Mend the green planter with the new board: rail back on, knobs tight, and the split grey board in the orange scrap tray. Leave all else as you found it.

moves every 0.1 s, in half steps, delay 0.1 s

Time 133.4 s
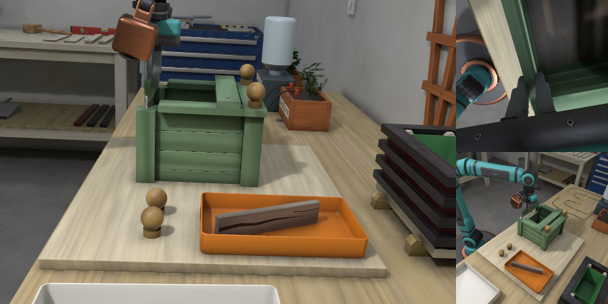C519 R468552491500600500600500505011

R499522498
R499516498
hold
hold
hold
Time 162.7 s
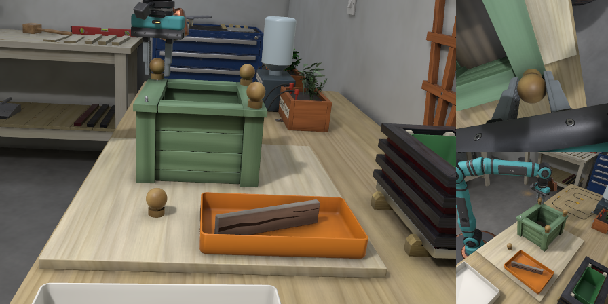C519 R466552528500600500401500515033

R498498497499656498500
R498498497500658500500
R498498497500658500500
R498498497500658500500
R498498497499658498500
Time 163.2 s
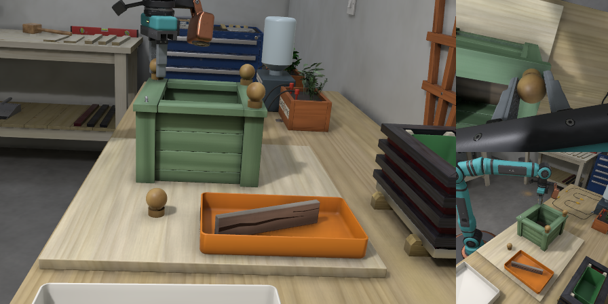C519 R466552528500600500463500593033

R498498497499658498500
R498498497500658500500
R498498497500656500500
R498498497500656500500
R499498498500658500500
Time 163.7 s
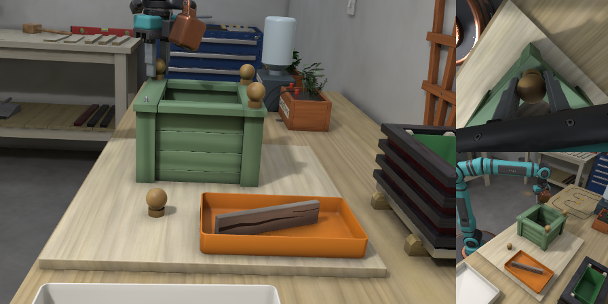C519 R466552528500600500570500572033

R499498498500658500500
R499498498500658500500
R499498498500658500500
R499498498500650500500
R499498498500612500500
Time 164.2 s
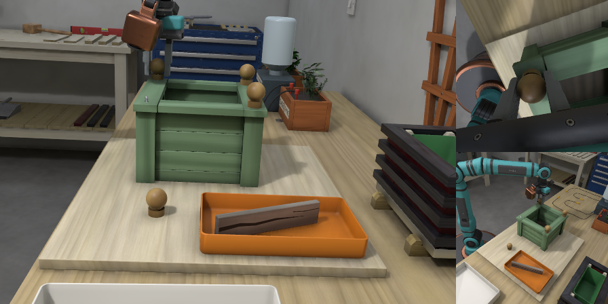C519 R466552528500600500597500476033

hold
hold
hold
hold
hold
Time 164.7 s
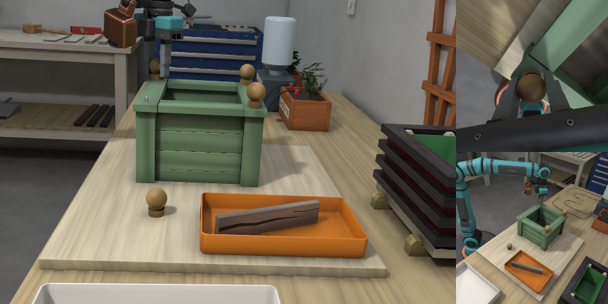C519 R466553528500600500581500441033

R499498498500454500510
R499498498500408500500
R499498498500368500500
R496496498500352500500
R496496498500346500500
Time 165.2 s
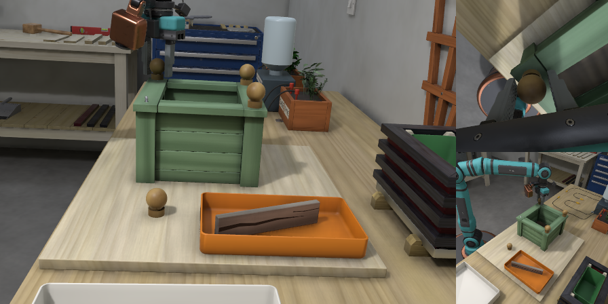C519 R467553528500600500596500473043

R498496497500344500500
R498498497500342500500
R499498498500342500500
R499498498500342500500
R499496498500342500500
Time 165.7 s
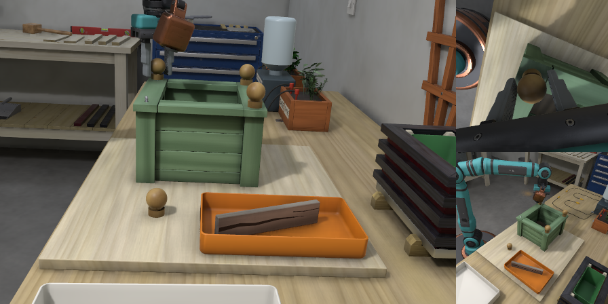C519 R466553528500600500565500576043

R498496497502342499500
R498496497502342499500
R498498497502344499500
R498498497500344500500
R499498498500344500500
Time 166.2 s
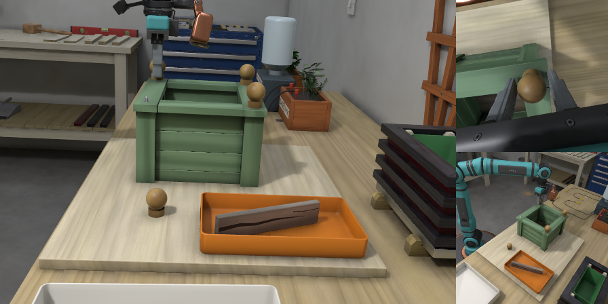C519 R466552528500600500467500595043

R499498498500342500500
R499498498500342500500
R498498497500342500500
R498496497500342500500
R498496497500342500500
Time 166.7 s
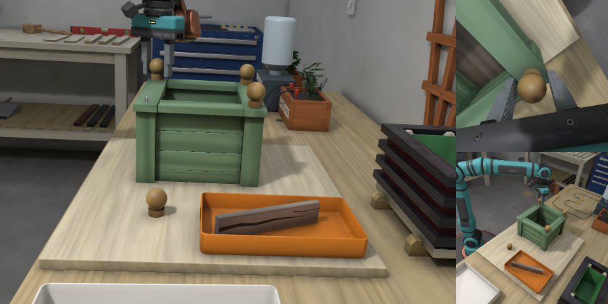C519 R466553528500600500404500529043

R499496498501342502500
R499498498501344502500
R499498498500344500500
R499498498500344500500
R498498497500342500500
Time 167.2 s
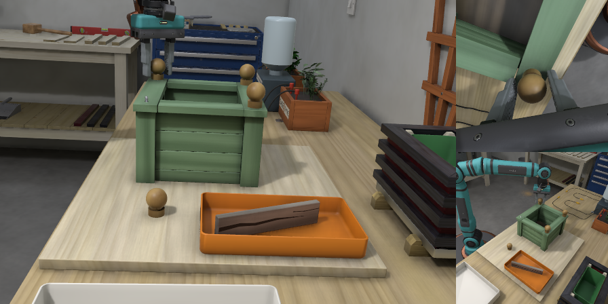C519 R466552528500600500434500425043

R499498498500342500500
R499498498500342500500
R499496498500350500500
R498496497500388500500
hold
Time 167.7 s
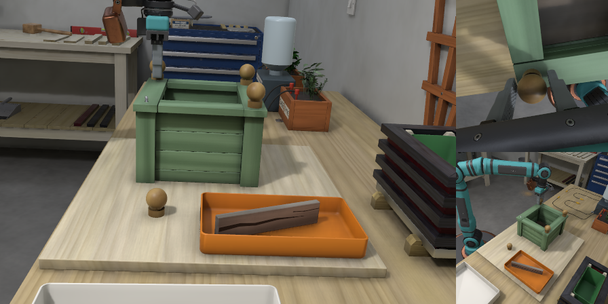C519 R466553528500600501521501402043

R498498497
hold
hold
hold
R499498498499546498460
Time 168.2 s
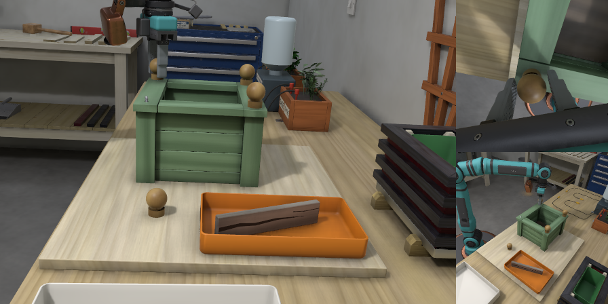C519 R466552528500600500548500412043

R499498498499592498460
R499498498500632500463
R499498498500648500500
R499498498500654500500
R499498498500658500500
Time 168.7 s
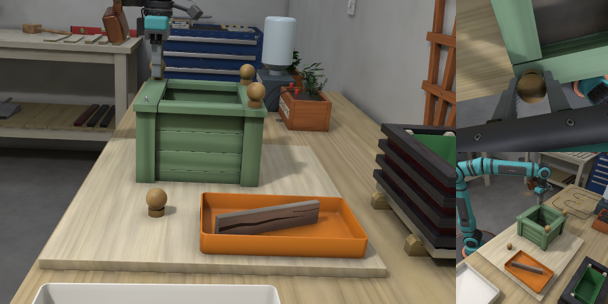C519 R466553528500600500495500400034

R499498498500658500500
R499498498500658500500
R499498498500658500500
R499498498500658500500
R498498497500658500500
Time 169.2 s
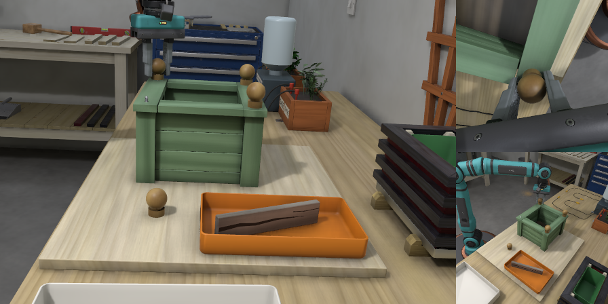C519 R466553528500600500411500454034

R498498497500656500500
R498498497500656500500
R498498497500658500500
R498498497500658500500
R498498497500658500500
